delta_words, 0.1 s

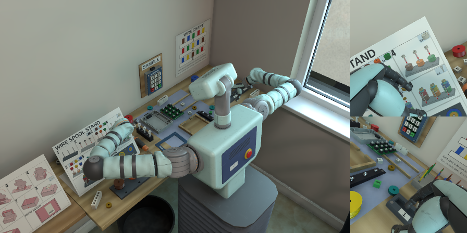R 347 1353 1663, -17 95 -26, -85 -1 53, 21, tips 13 16 104, 13 63 105, 5 37 62. L -268 1265 1254, 17 95 25, 82 0 -57, 24, tips 12 -14 105, 13 -65 106, 5 -36 62. Base. Camera 1441, 0 67 74, 100 0 0

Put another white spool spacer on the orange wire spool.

R right 47 down 5 away 21 cw 1 open 1t500500500m500500500 L right 0 close 1t500500500m500500500 B500500500
